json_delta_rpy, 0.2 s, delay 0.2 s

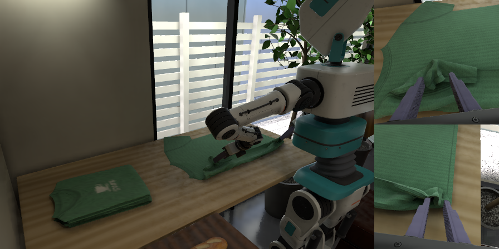R 369 -150 59, 59 9 -80, 15 -99 0, 29. L 359 319 51, 70 10 -71, 14 -99 0, 53. Base. Camera -527 1029 658, 81 -47 -36, -51 -86 0

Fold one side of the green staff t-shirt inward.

{"right": {"position": {"x": 0.9, "y": 0.1, "z": -1.6}}, "left": {"position": {"x": 0.1, "y": 0.4, "z": -2.0}}}
